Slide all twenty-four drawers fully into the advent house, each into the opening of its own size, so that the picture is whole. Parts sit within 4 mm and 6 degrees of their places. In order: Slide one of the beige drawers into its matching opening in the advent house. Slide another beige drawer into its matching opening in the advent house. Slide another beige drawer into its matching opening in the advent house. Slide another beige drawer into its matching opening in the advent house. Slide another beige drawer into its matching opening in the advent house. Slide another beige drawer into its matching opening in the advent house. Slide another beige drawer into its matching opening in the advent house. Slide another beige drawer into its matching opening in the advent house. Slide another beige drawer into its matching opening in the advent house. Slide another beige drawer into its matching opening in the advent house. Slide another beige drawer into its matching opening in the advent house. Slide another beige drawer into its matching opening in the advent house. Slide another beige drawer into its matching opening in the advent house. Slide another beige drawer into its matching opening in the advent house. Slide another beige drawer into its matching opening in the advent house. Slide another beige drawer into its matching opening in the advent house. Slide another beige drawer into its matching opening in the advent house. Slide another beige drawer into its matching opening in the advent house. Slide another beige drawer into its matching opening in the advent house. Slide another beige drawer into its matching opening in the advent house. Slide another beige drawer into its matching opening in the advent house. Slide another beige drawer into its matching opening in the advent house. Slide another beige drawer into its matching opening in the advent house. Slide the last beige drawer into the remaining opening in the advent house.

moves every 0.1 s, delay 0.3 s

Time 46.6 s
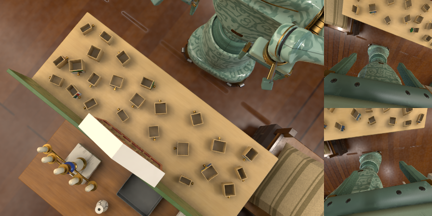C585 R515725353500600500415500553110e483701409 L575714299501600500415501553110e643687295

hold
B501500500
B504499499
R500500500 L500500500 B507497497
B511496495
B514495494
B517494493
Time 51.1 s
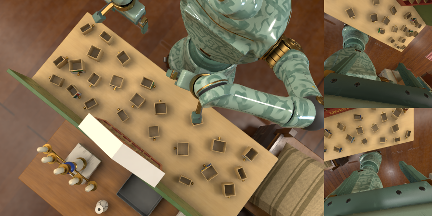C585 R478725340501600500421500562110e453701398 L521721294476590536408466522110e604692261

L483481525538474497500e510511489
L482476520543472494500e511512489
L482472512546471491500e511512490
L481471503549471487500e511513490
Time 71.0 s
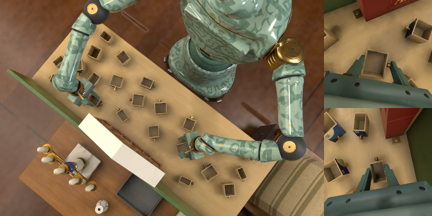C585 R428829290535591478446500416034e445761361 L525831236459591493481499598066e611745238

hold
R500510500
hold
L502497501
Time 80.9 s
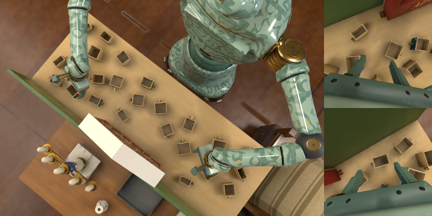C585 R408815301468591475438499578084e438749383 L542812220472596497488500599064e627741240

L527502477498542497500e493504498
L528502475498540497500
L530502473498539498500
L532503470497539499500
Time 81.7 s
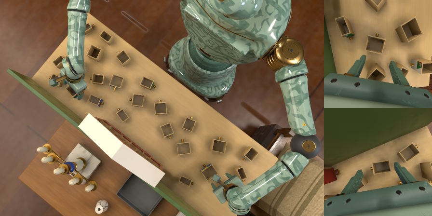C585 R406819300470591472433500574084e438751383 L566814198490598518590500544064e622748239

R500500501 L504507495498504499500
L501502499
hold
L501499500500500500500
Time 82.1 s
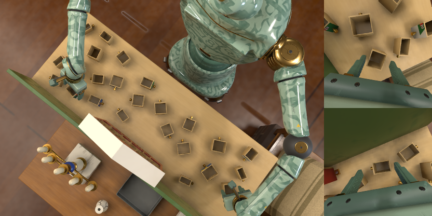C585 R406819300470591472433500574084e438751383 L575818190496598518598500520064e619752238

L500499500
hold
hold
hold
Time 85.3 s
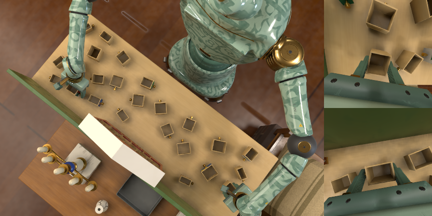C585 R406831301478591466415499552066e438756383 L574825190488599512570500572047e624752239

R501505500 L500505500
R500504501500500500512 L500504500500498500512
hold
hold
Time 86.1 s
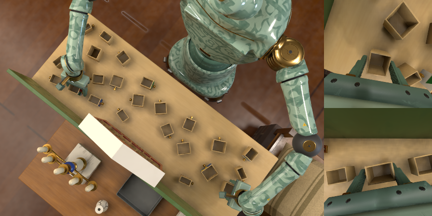C585 R407834301484591463408500540066e439759385 L575828189483598507540500592059e628753240

R501493501 L501496501e501495500
R501487502 L501491501e502493500
R501478503 L501486500e502493500
R502471504 L501482500
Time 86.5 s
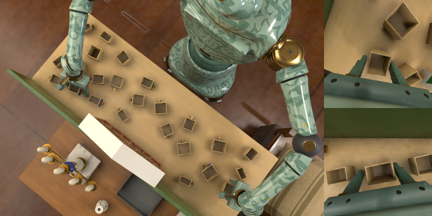C585 R407833302484591463408500540078e439758386 L575827189483598507540500592059e628752240

R502472504 L501483500
R502477503 L501486500
R500487502 L501492500
R500496501
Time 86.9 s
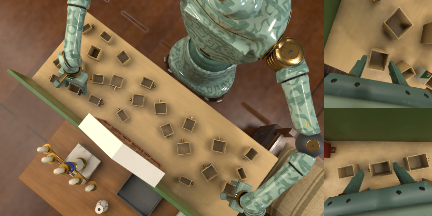C585 R407824303483591463408500540078e438755388 L575821189483598507540500592059e630749240

hold
hold
R500490501500499500505 L500493501500500500505
R495482503 L501487500501500501500
R476483512 L506483498504500510500
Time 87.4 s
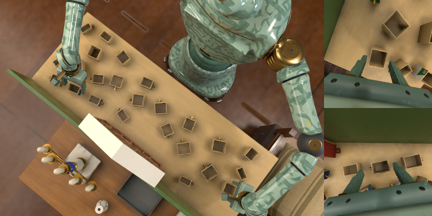C585 R407819303484591463408500540078e438752390 L575819189484598507540500592059e630748240

R456490521 L510485496508500519500
R448500524e500502497 L512496496510500523500
R450510523e500506490 L512507495509500523500
R466514515500501501500 L508512496506500515500e497521501
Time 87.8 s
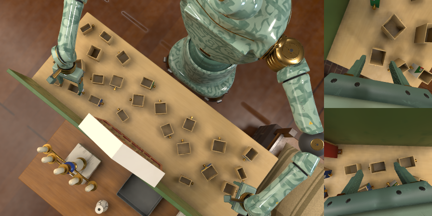C585 R400813307484591463408500539083e438751392 L577813189474596511540500592064e634748241

R484515508 L503511499503500507500
R495510503 L500507501
R499503501
hold
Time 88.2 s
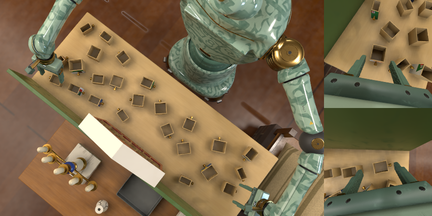C585 R382817315484591463408500539083e438754388 L581816187449583522540500592064e634756242

hold
R500504501 L500502500
R499510501 L499506500
R498516499 L498510501500501500500e496510500
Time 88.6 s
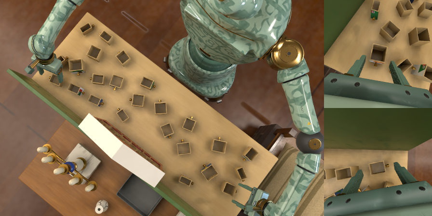C585 R382819315483591463408499540083e438754388 L581818187449583523540500592064e633756242

R498520498 L498512501e496513501
R499522498 L498513501
R499520498499500501500 L498512501
R499516499 L498509501
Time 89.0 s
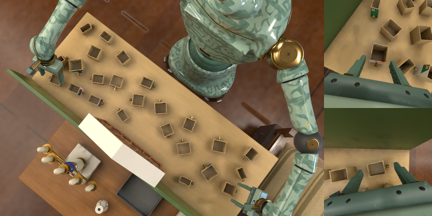C585 R381826315483591463408499540083e438758386 L580822187449583523541500591064e632760242

R500511499 L499506501
R500506499 L500503500e499506501
R500502500500500500460 L500502500500500500460e499506502
R500500500500500500460 L501501501500500500460e500503501
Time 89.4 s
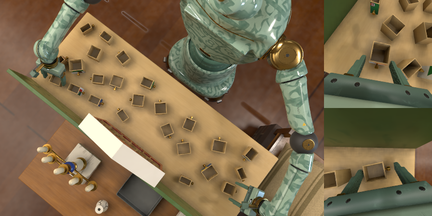C585 R380833314483591462408499540083e439761383 L579826187449583523541500591064e630762242

R500500500500500500460 L500500501500500500460
R501500501500500500490 L500499500500500500490
R501499501500501500490 L500499500500500500490
R500494500500503500490 L500497501500500500490
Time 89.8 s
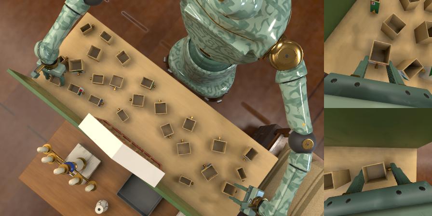C585 R380834314483591462408499540066e440763382 L579827188449583523541500591047e630764242

R499490500500508500500 L501493501
R500491499500520500500 L501486500
R502494497500531499500 L501480500e507495501
R502497496500536499500e499486490 L500476501e508494501
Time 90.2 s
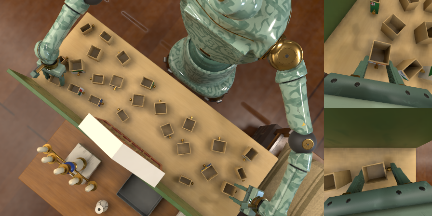C585 R380832314481591464411499545066e439761383 L579826188449583523541500591047e630763242

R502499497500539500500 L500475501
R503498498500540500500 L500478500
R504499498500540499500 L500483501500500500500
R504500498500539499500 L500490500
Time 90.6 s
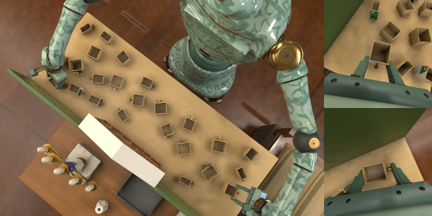C585 R381831313467591476439499579066e439757382 L579817187449583523541500591047e633761242

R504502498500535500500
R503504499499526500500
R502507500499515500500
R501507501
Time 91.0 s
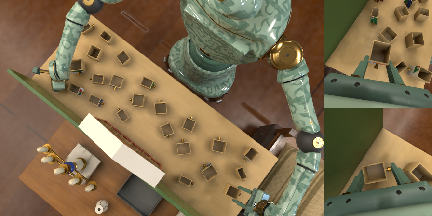C585 R382831312459591499494499600067e441755371 L579811187449583523541500591047e634758242

R501507501500502500512
hold
hold
hold
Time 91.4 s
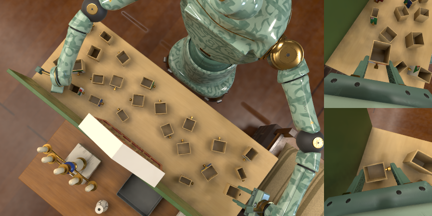C585 R382832312459591506514500599066e443757364 L579811187449583523541500591047e634758242

R501497501
R501493500
R502487500
R503477500e496484506
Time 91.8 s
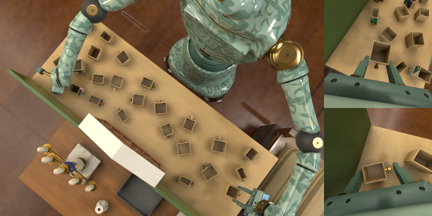C585 R383834312459591507515499599078e443758363 L579811187449583523541500591047e634759242

R504471500e496480507
R504472500
R504478501
R502487501
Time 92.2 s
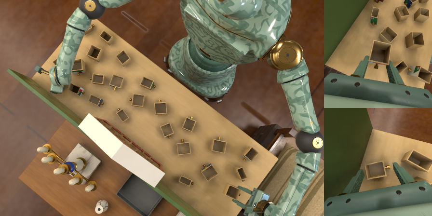C585 R384825311459591506515500599078e442751366 L579811187449583523541500591047e634758242

hold
hold
hold
R500495500500500500480 L499490502
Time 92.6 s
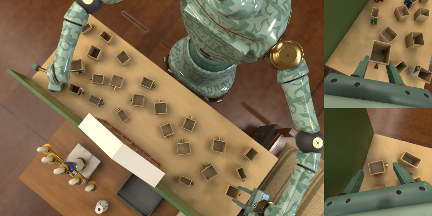C585 R385819311459591506515500599078e441748368 L579812187449583523541500591047e634759242

R500490500500498500500 L495482505500498500500
R500487501500492501500 L479484516500493500500
R499487502500484502500 L462491529500487500500
R498489504500476502500 L454495535500481500500
R497493506500471503500 L452496536500476501500
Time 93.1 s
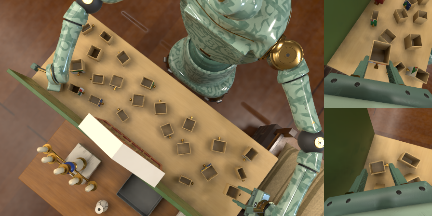C585 R385817311459591506513499599058e441747369 L578808188449583522539500592047e636757243

R497495506499469504500 L452498535500473501500e508494503
R498497505499468504500 L454500533500472500500
R499500505499467503500e499503530 L455500532500470501500
R500501505498467503500e499504525 L455500532500469501500
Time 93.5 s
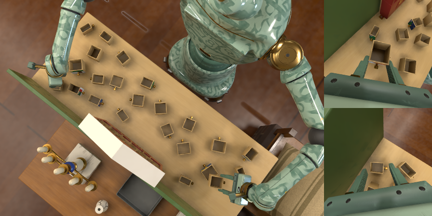C585 R384812313456589489474499597058e438746384 L557805204445583504508500600047e645755246

R500502505497468503500 L456500532500470501500
R500504505497468502500 L456502533499471501500
R501505504497468502500 L456503533499472501500
R502506504497468502500 L455504533500474501500
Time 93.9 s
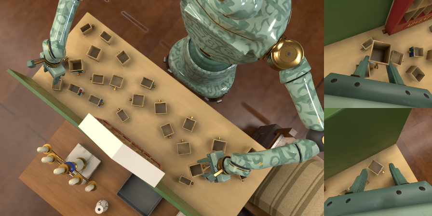C585 R384812315462587469435499576058e438747393 L539805217447583483469500595047e640754244

R502507504497472502500 L454503526500478501500
R502508504497477502500 L456503515500484501500
R502508502498486501500 L469502501500491501500
R502507500500493500500 L483500491
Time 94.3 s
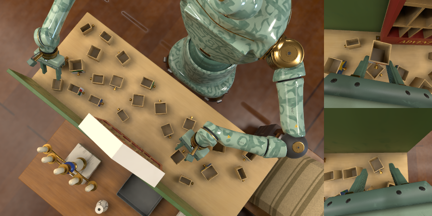C585 R384815316480585450407500537058e438752399 L519807232458583463433500574047e615757238

R502504499 L494499491
hold
L500499500
L500499500500499500500
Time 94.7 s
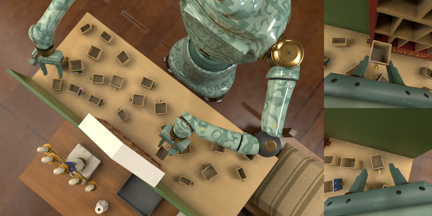C585 R384818317492583445401500515058e438756397 L505808234464583456422500563047e596758240

hold
hold
R500504499 L498499498501500500500
R501509498 L495499496
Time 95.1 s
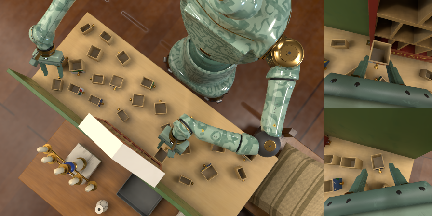C585 R385819317492583445401500514058e438757397 L504808233464582456422499563047e596758240

R501516496499500500500 L493500494
R500519495 L494500492
R500521495 L493499490
R500520496e501507489 L491500487
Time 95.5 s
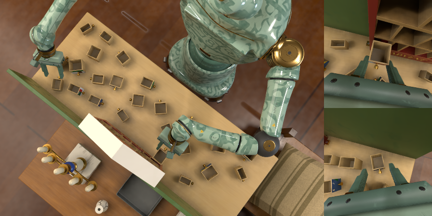C585 R385822316492583445401500514058e439759395 L503808232464583457422499562047e594758240

R500516497 L490500488
R500510498 L493500490
R500506499 L496500494
R500503500 L498500497
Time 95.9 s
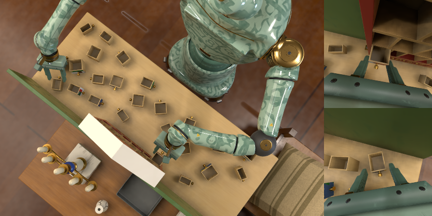C585 R385830315492583444401500514058e439762392 L499808227464583457422499562047e592759241

hold
hold
R501499500500500500460 L500500500500500500510
R501499500500500500460 L500500500501500500507
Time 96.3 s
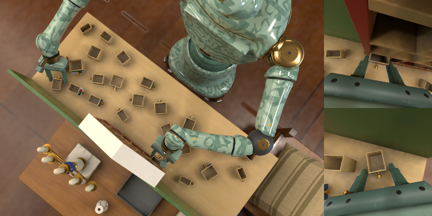C585 R384833314492583444401500514058e439764390 L497808224464583457422499562047e590759241

R500499500500500500460
R500499500500500501490
R500499500500500501490 L501499501
R500496501500500500490 L504499504
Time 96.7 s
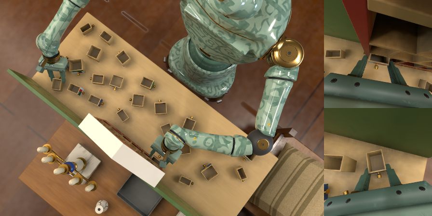C585 R384833314492583444401500514041e439764390 L497808224464583457422498562054e590759241

R501492500 L507499508
R501486500 L508499510
R500481501 L508499510
R500476501 L506499507e504496499
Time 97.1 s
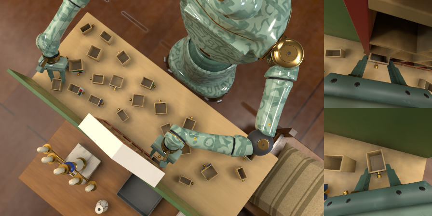C585 R384833314492583444401499514041e439764390 L497808225464583458422498562054e590759241

R501475500 L503500504500500500464
R501478501 L502500502
R500483501 L502500502
R500490500
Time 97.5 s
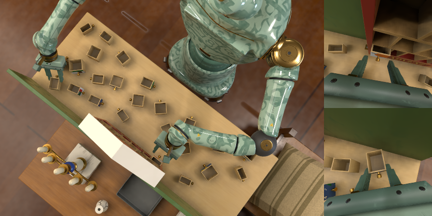C585 R384825314492583444401499514041e439760392 L501808229464583457422498562054e593758241

hold
hold
hold
hold
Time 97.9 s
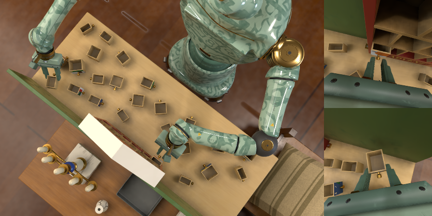C585 R384818314492583444401500514041e438756394 L501808229464583458422498562018e593758241

hold
R502491500 L497500496
R506483498 L493500491
R521480492500501500500 L492499490
R538479486500502500500 L492499490
R548479482500503500500 L494499491
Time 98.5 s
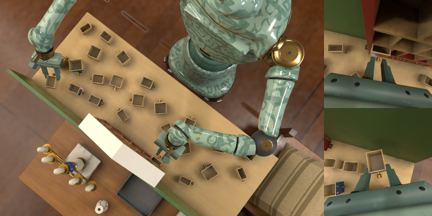C585 R385814314491583445401499514041e438755395 L499808227464583458422498562018e592758241

R552480480500504499500e500485507 L496499494
R555481480500504499500e499485500 L498499497
R555482480500505499500
R554483479500506499500 L505499505499500500500
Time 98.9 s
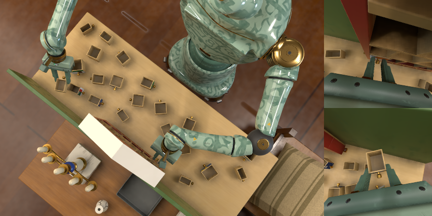C585 R404806306488583445402499519041e438749401 L496808224464583458422498562018e589758242

R554482478500506500500 L514499512499501500528
R553482477500507500500 L530500513500507500500
R553483476500507499500 L544500509500514500500
R553484474500507499500 L552500498500523500500
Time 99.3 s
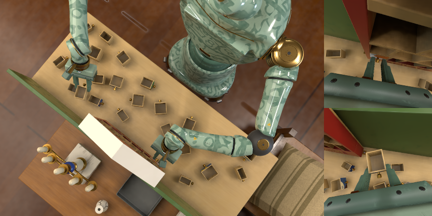C585 R428798296484583446404499528041e438744397 L499808226464583457422499563029e592759241

R551484473500508500500e506480455 L553500488500530500500e573495502
R550484473500508500500 L550500485501534500500
R548484473500507499500 L547500485501535500500
R546486472500507499500 L544501486500535500500
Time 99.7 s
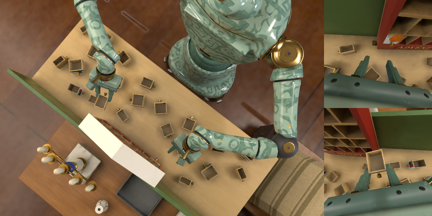C585 R451791284477583448408499539041e439737380 L520808225452583471446499584046e620758239

R544487471500507500500 L543501487500536500500
R545487469499506500500 L544502487500537500500
R546487467499506499500 L545502487500539500500
R547487465500506499500 L548502486500540500500
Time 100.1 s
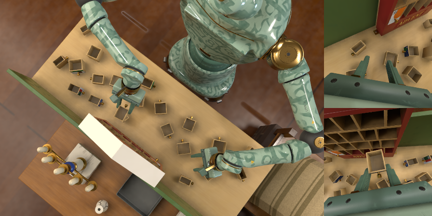C585 R471784271472583451413499549041e448728357 L540809218444583499497499600046e640756244

R547487464500506500500 L549503485500539500500
R546486464499505500500 L551506485500538500500
R545486464499504500500 L554506483500537500500
R537488463499503500500 L555507482500532499500
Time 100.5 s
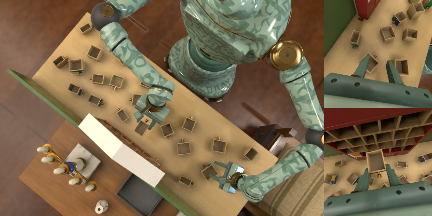C585 R488780258468583454417499556041e460723341 L558810212450583526546500589046e642757245

R527490462499502500500 L554508481500527499500
R511493469499501500500 L541511486500519499500
R496497479 L523513493499510499500
R491499489 L509510498499505498500
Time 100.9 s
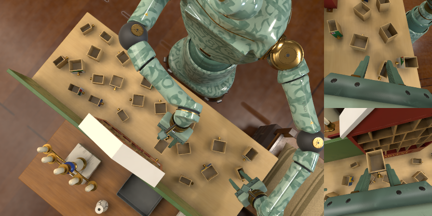C585 R506774240465583456421499561041e482722325 L582813204468582547584501555046e635759243

hold
L501500500500500499500
hold
hold
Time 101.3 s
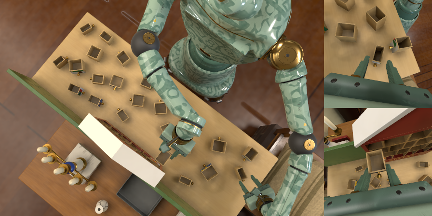C585 R506773232465582456421500562041e492726320 L591818201476582551591501542046e629761241

L499500500500502499500
L499500500500504499500
R497498498 L499502500500503500500
R494497494501501500500 L499505501500502500500
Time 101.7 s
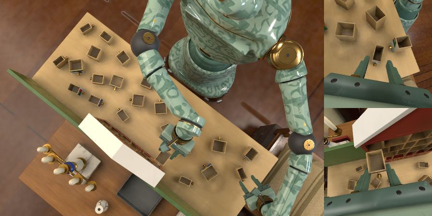C585 R506773232465582456421500562041e491726320 L591818201476583551591500542046e628761241

R493498493 L499508502
R493499493 L499511503
R492499491 L499513503
R490499488 L499513503
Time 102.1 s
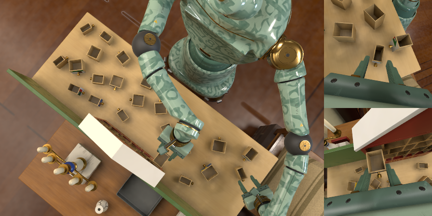C585 R504773230464583457422499563041e492726319 L590819201479583552592500538046e625761240

R491499487 L500511502
R492499489 L500507502
R495499493 L500504502
R497499497 L500502501
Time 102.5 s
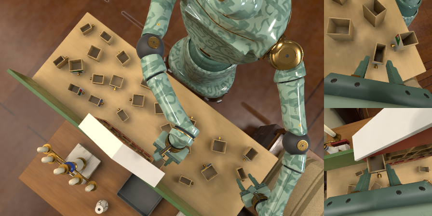C585 R500773226464583457422499563041e495729318 L590825202479582552592500538046e624764241

hold
hold
hold
R500499500500500500510 L500499500500500500460
